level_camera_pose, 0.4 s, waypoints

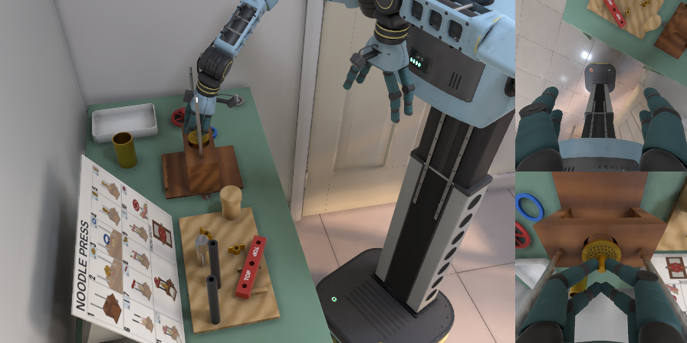R -173 913 1076, -33 94 -7, 20 0 -98, 6, tips 19 -10 131, 19 12 131, -19 6 128, -19 -6 128. L 246 611 828, 0 100 0, -60 0 80, 112, tips 19 66 131, 19 -66 131, -19 -66 131, -19 66 131. Base. Camera 1083, 1 71 71, 100 -1 0
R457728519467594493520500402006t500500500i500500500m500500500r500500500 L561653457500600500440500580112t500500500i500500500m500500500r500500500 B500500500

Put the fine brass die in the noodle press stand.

R457734519466594492520499402000t500512495i500480490m500488494r500512494
